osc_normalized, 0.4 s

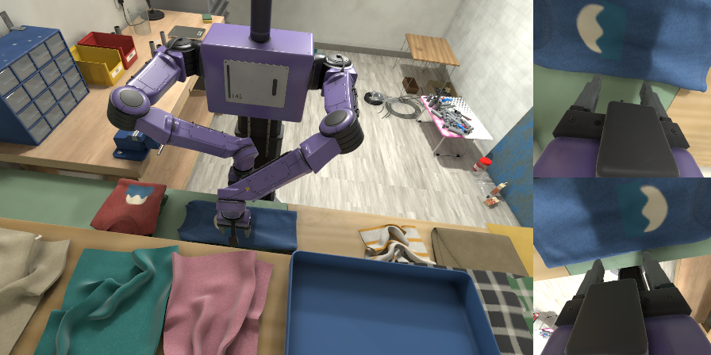R 322 -10 870, 10 0 -99, 0 -100 0, 70. L 466 -12 869, -11 0 -99, 0 100 0, 70. Base. Camera 913 91 1686, -65 -2 -76, -11 99 6

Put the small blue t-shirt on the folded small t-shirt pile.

[0.018, 0.025, -0.227, 0.000, 0.000, 0.000, -0.50, -0.045, 0.019, -0.228, -0.003, -0.003, -0.009, -0.50, 0.000, 0.000, 0.000]
